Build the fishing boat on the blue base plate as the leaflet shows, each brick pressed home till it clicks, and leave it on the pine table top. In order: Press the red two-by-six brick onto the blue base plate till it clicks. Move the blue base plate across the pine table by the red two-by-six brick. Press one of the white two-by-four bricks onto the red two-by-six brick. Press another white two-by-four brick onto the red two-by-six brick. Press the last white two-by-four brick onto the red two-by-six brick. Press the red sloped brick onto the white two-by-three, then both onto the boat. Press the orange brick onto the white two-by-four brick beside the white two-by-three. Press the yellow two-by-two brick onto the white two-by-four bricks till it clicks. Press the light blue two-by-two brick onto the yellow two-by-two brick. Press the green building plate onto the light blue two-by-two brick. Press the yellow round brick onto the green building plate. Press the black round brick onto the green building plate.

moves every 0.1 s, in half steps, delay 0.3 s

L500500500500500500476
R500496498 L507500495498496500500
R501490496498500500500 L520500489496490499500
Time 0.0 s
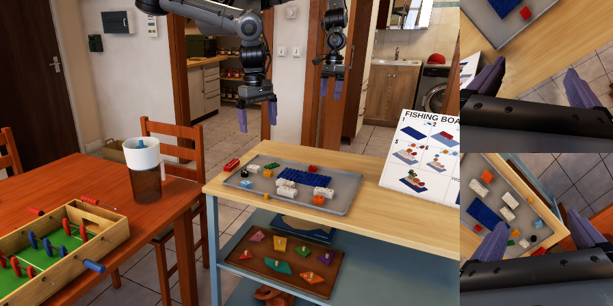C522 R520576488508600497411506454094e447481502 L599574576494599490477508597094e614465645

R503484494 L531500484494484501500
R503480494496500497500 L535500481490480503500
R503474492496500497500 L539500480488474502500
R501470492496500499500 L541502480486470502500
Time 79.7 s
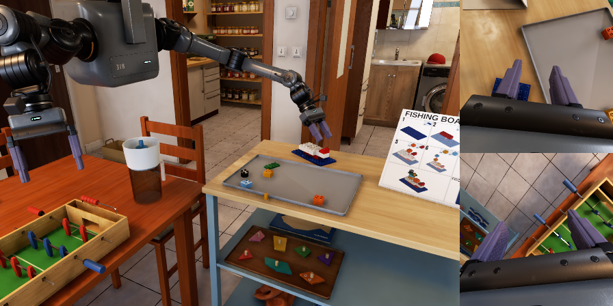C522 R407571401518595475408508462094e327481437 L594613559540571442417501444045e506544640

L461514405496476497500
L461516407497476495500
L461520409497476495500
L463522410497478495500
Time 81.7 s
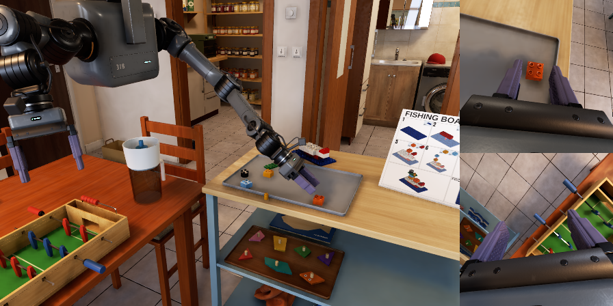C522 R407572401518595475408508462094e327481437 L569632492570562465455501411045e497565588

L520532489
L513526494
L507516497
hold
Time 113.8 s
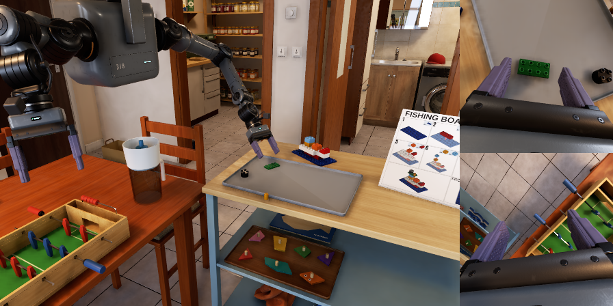C522 R407571401518595475408508462094e327481437 L540633568539569439416501446077e489540667

hold
L505512491502498502500e510506487
L513526484
L515532478
L511534481
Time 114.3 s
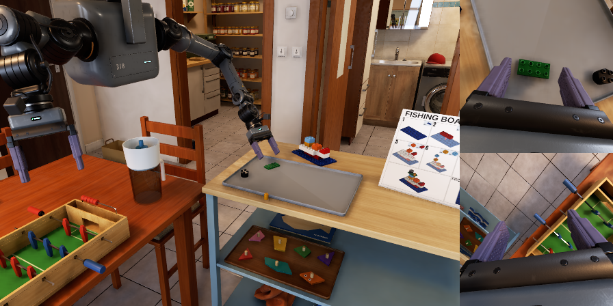C522 R407572401518595475408508462094e327481437 L540634567539569439416500446077e489540667

L506526487
L503518492
hold
L500502500
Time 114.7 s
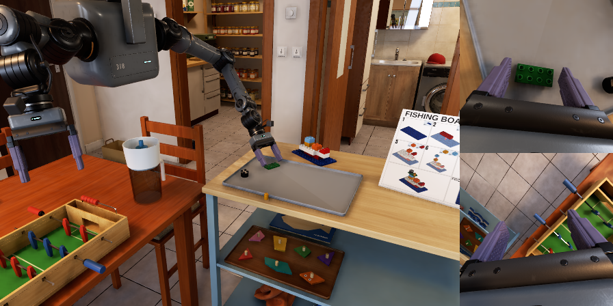C522 R407571401518595475408508462094e327481437 L543640563539570440416500446077e491545661

L502500502500500500460
L502500500500500500460
L500500500500500500460
hold
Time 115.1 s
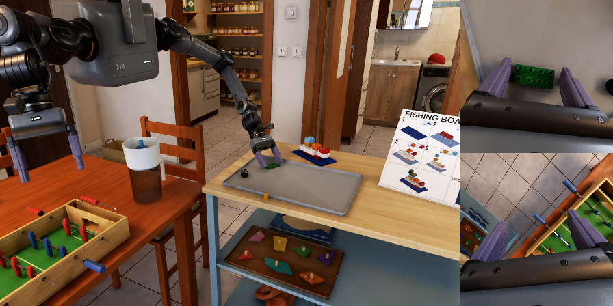C522 R407572401518595475408508462094e327481437 L543642563539570440416500446077e492547660

L500500500500500500460
L500500500500500500460
L500500500500500500490
L500500500500500500490
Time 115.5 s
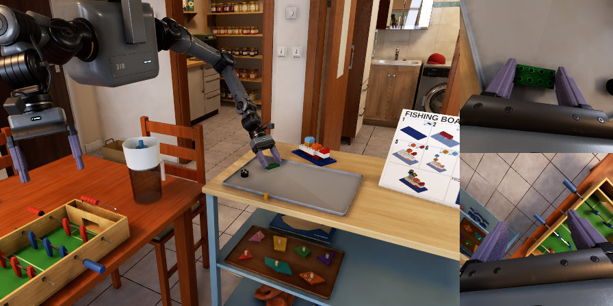C522 R407571401518595475408508462094e327481437 L543642563539570440416500446063e492547660

L500500500500500500490
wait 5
L505484505500496500500
L513468508500492500500
L522464515500484500500
L531468521500474500500
L535472523500468500500
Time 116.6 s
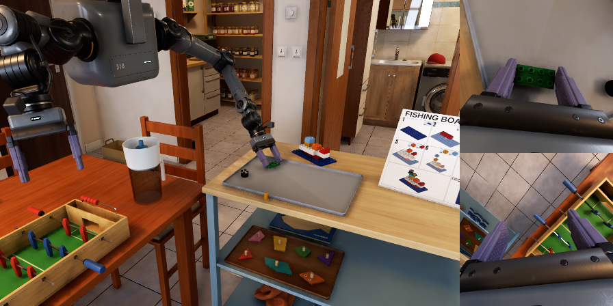C522 R407571401518595475408508462094e327481437 L544640563540570440417500444063e492546660

L535474525500464500500
L535476525500462500500
L535478525500462500500
L533480523500462500500
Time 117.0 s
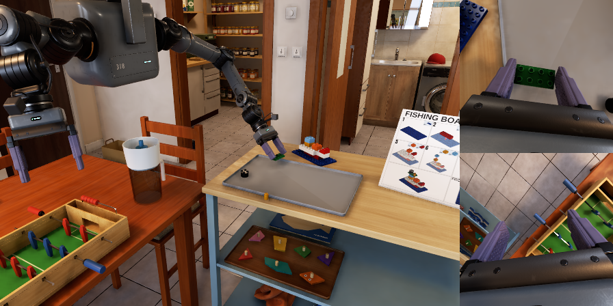C522 R407572401518595475408508462094e327481437 L551633568551570450430500428063e491543663

L529480522502462500500
L529480522502462500500
L529482522500462500500
L527484524500462498500
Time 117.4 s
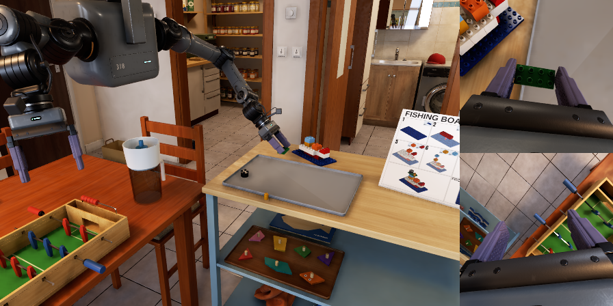C522 R407572401518595475408508462094e327481437 L558628574563570467454500411063e491543663

L525484524500462500500
L527482524500460500500
L529482524502460500500
L528484526502462500500
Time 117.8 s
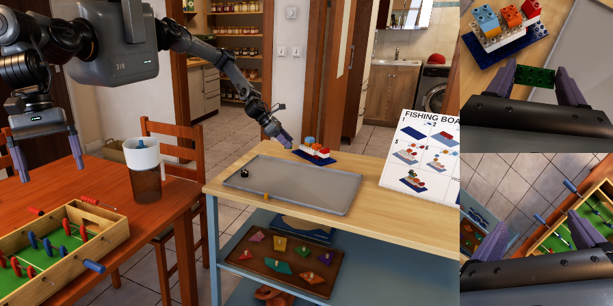C522 R407572401518595475408508462094e327481437 L564624579571570487482500402063e493545660

L528484526500462500500
L530482527500462500500
L532484527500464500500
L532486529502466500500
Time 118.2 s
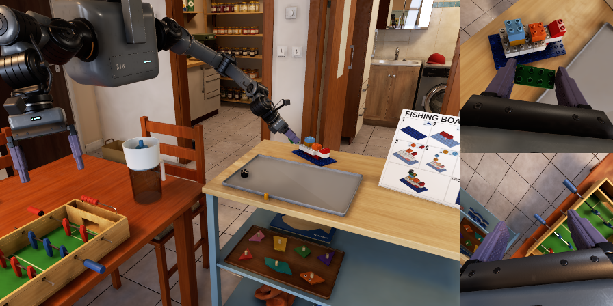C522 R407571401518595475408508462094e327481437 L570620585571570508512500401063e494549655

L530490529502470500500
L527496522500478500500
L522502517500484498500
L515502510
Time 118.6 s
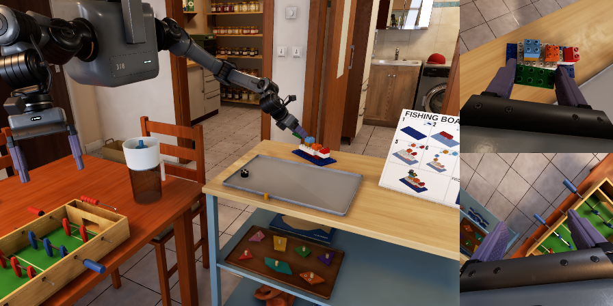C522 R407572401518595475408508462094e327481437 L577617591566570527538500407063e494558647

L508502503500496500500
L504502503
hold
hold
